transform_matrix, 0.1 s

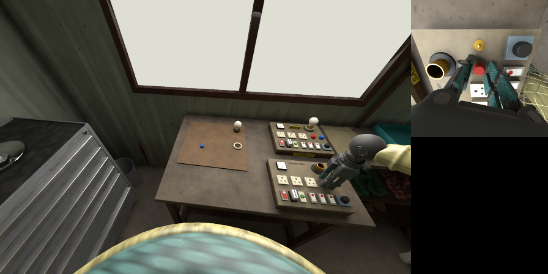R 557 -460 77, 0 0 -100, -98 22 0, 31. Base. Camera 130 13 692, 70 12 -71, 17 -99 0
matrix: -0.220 -0.975 0.003 0.557 -0.975 0.220 0.004 -0.460 -0.005 -0.002 -1.000 0.077; gripper: 0.031
base: 0.000 0.000 0.000

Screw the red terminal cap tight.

matrix: 0.213 -0.977 0.003 0.557 -0.977 -0.213 0.001 -0.460 0.000 -0.003 -1.000 0.076
